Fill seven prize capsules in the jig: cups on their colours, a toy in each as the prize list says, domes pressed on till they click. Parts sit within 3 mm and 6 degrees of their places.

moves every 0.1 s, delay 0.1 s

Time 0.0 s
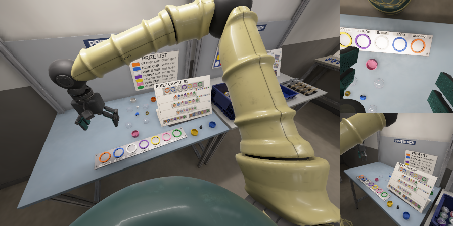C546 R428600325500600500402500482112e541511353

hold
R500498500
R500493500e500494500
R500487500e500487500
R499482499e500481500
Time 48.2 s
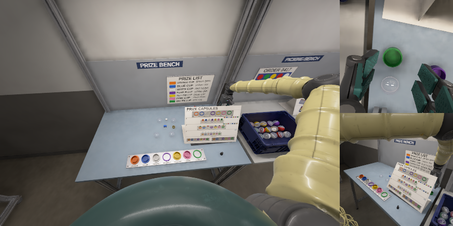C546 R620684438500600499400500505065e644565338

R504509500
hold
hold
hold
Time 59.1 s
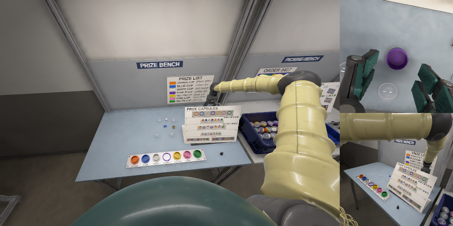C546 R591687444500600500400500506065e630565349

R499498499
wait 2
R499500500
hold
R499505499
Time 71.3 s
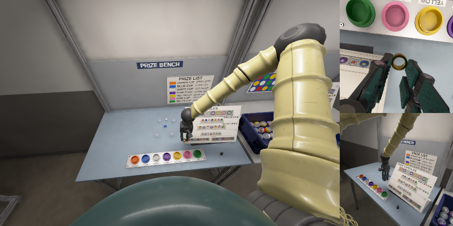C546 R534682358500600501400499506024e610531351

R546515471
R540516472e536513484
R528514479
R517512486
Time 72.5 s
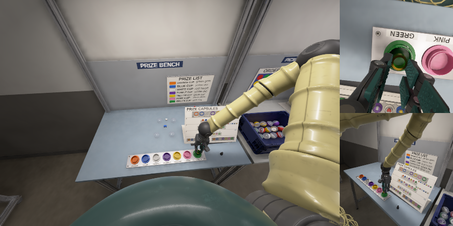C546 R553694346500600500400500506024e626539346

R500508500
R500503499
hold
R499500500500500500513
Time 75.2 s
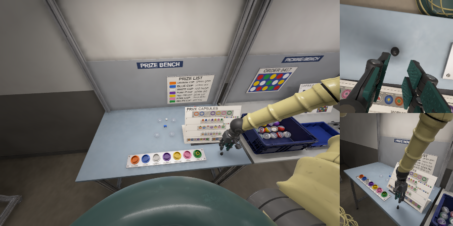C546 R598686348500600500400500506031e653527314

hold
hold
R499500500
hold
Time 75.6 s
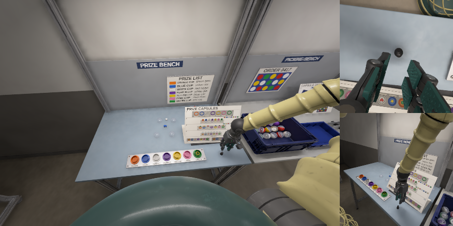C546 R599686348500600500400500506031e654527313

R500505500
R499512500
R499519499
R500522500
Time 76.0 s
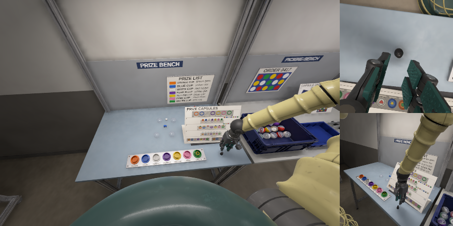C546 R599690348500600500400500506031e654532316

R500521500
R499519499
R499513499
hold
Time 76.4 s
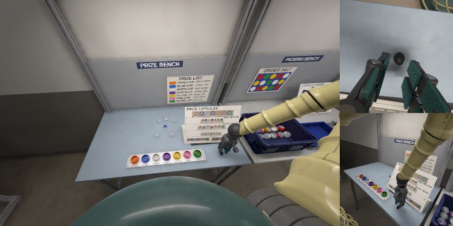C546 R599699347501600500400501506031e654539320

hold
hold
R500500500
R500500500500500500480
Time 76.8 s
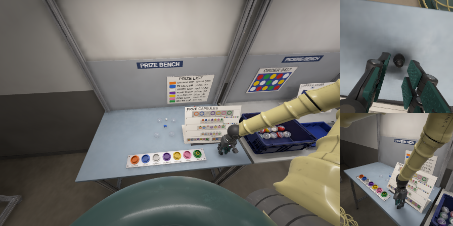C546 R599700348500600500400500506031e654539320

hold
hold
hold
R499494500500500500497e503497495
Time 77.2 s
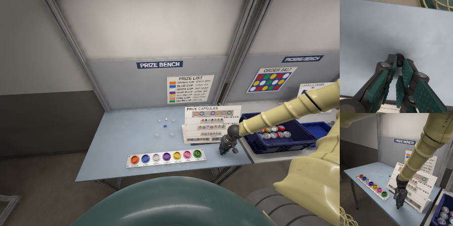C546 R599700348500600500400500506012e654539320

R499484500
R491473499
R477465499
R460467498e486479506
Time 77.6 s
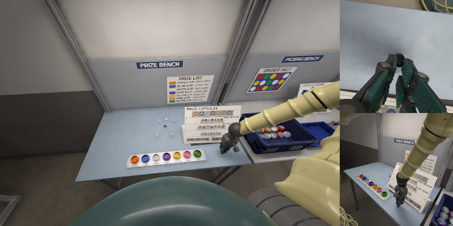C546 R596692347500600500400500506011e652531317

R446477498e480492520
R439488498e472501533
R437495498e465505540
R436499498e460508543
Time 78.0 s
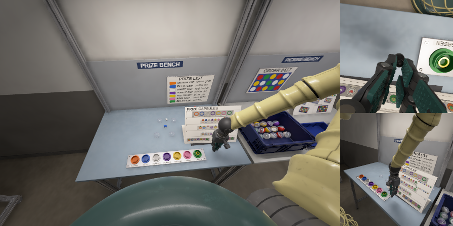C546 R573683346501600500400501506011e640529330

R435502497e456511544
R437507497e454515543
R442513497
R454515498
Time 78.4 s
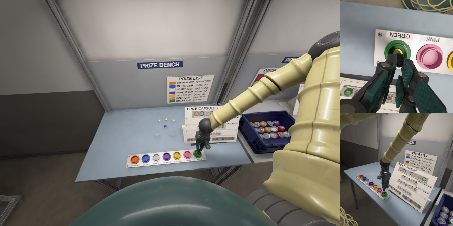C546 R546685345501600500400501506011e619535349

R468513498
R482508499
R493503499
R499501500
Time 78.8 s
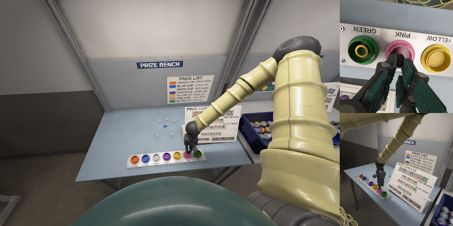C546 R534690344501600500400501506011e610539355

hold
hold
hold
R500506500
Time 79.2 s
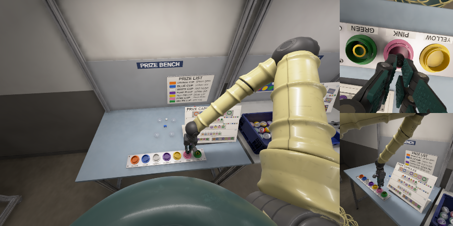C546 R534690344500600500400500506011e610540355

R500513500
R499516500e499516506
R499514501
R500509500
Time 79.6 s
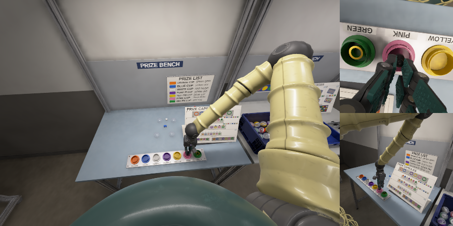C546 R534694344500600500400500506011e609544357

hold
hold
R499500499500500500514
hold
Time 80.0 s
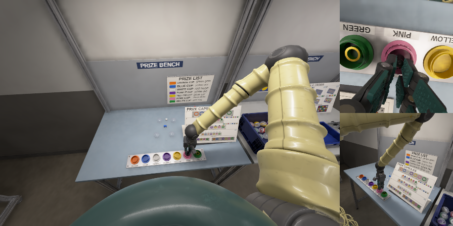C546 R534697344500600500400500506011e609546358

R500500500
hold
hold
hold
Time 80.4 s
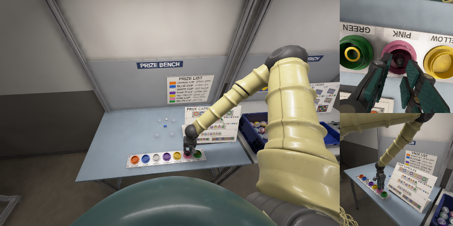C546 R534697344500600500400500506025e609546357

R500490500500501500500
R498479502500502500520
R487471512500506500500e497477494
R476469525500510500500e489478497
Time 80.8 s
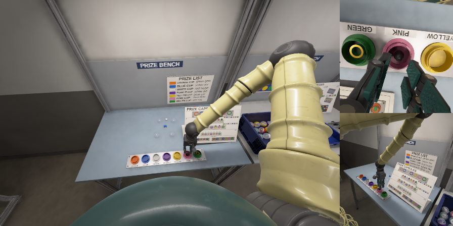C546 R531689346499600500401499510046e609540356

R468475539500512499500e480483503
R465483548500513499500
R466488554500513500500
R469490556500514500500
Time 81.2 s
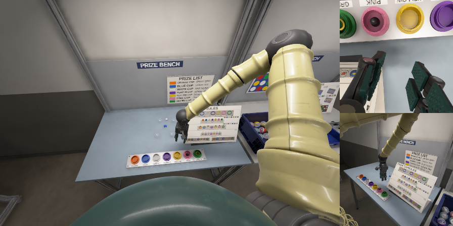C546 R517680365500600500404501529045e599535357

R473492557501514500500
R478494560501513501500
R485496562501513501500
R493497563501514500500
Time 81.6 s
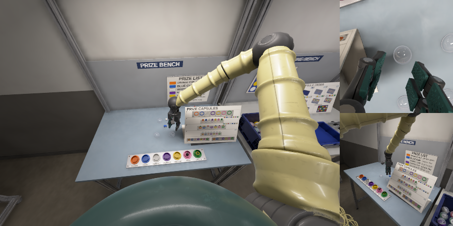C546 R507677391500600499413500548045e592539362

R505499562501514500500
R517501560501513500500
R532504553501513500500
R544506545501514500500
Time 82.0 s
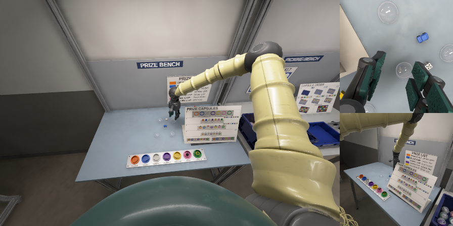C546 R513677417500600499424501565045e593547364

R554508534501514500500
R559508524501513500500
R561509514501514500500e531504489
R562510508501514499500
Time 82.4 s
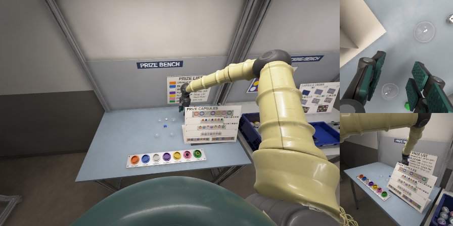C546 R537681429499600499440500580045e605551360

R559510503501513499500
R554511499501511500500
R540509497500509500500
R526507496500506499500
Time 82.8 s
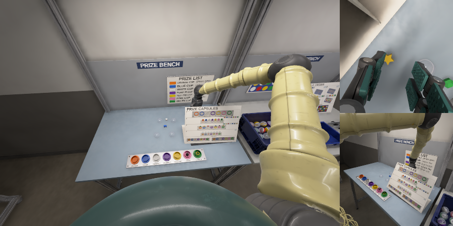C546 R559685430499600500453500588045e616553356

R511504498
hold
hold
hold
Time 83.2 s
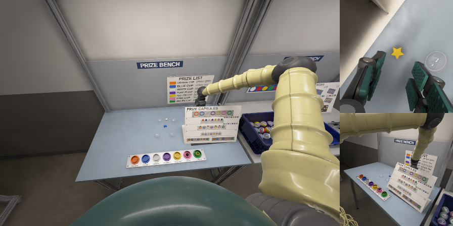C546 R563687429500600500456500590045e620554354

R500510499
R500521499
R500527499
R499526500
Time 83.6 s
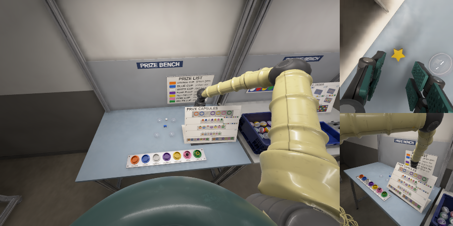C546 R563694429500600500456500590045e618558356

R500524499
R500518499
R499510499
hold
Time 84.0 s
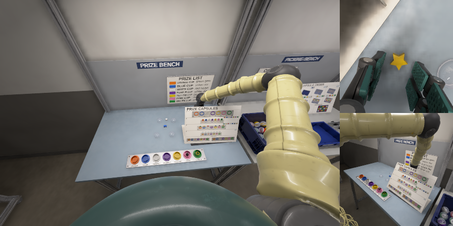C546 R563703429500600500456500590045e616564357

hold
hold
R500500499500501500480
R500500500
hold
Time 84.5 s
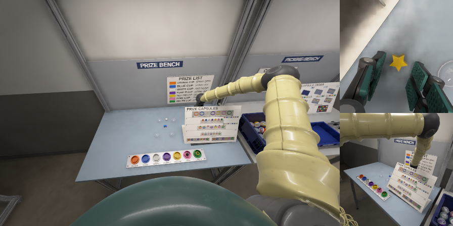C546 R563703429500600500457500590039e616564357

R499499500500500500497
hold
hold
R500494499
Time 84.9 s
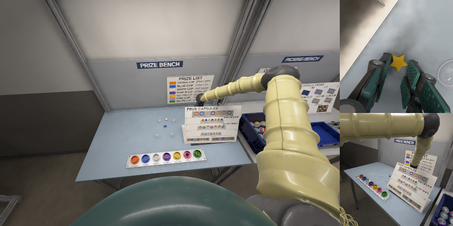C546 R563703429500600500457500590027e616564357

R500483499e502487497
R492470499500501500500
R478459498500502500500
R463460497500503500500
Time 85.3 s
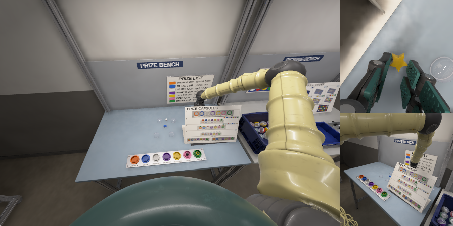C546 R559691428500600500459500591027e616555356

R447469496500504500500
R438480493499504499500
R435488491500504499500e457485515
R435494487500504500500e456490515
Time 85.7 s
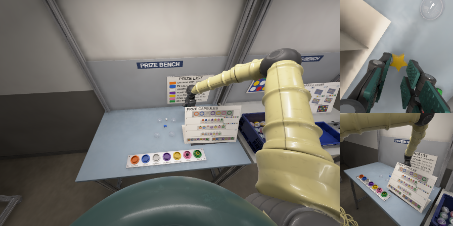C546 R534681425500600500464500593027e602547360

R436497482500504500500e459492512
R440499474500504500500e460491510
R445499465500504501500e463486506
R452500455500504501500
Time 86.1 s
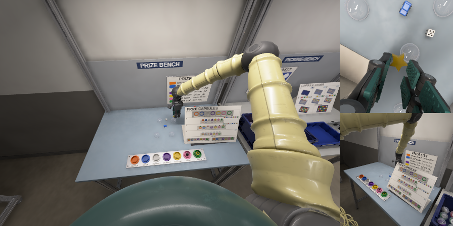C546 R511681416501600500469500595027e588545364

R461500447500503500500
R468500443500503500500
R472500440499504501500
R472500439499504501500e467479496
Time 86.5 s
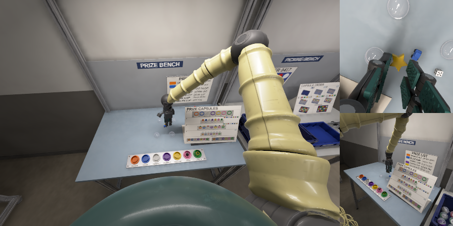C546 R494681389500600501475499597027e571534364

R472501440499504500500
R471502440499504500500
R470503441500504500500
R468504443500504500500
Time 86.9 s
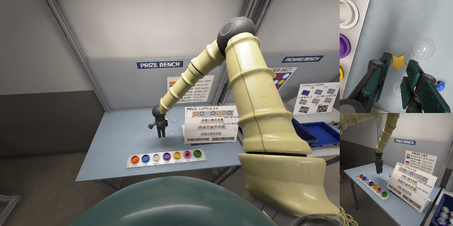C546 R483682366500600501480499598027e558528362

R466506443499504500500
R465508446499504500500
R465510450499503500500
R471512460500503500500e453507492
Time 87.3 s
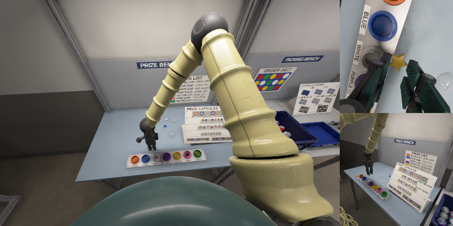C546 R469685342500600500486500599027e534525359

R480513474e465509494
R489510487499501501500e482508498
R496505495e494504500
Re500501501
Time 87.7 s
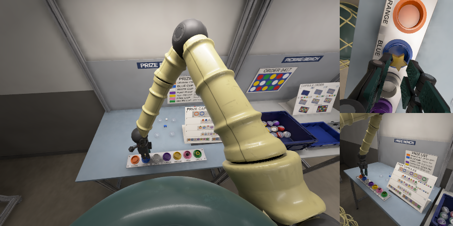C546 R461690331500600500489500599027e518529356

hold
hold
R500506500
R500513500
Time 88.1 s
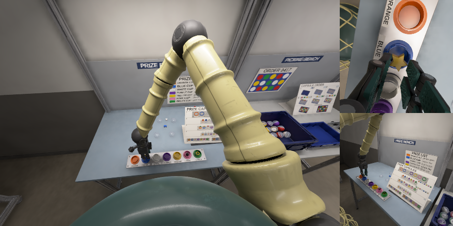C546 R461691331500600500489500599027e518530357

R500516500
R500515500500501500500
R500509500
R500504500
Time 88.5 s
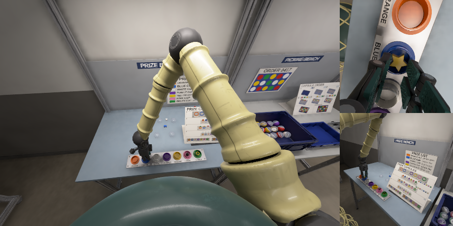C546 R461697331500600500490500599027e515535357

hold
R500500500500500500512
hold
hold
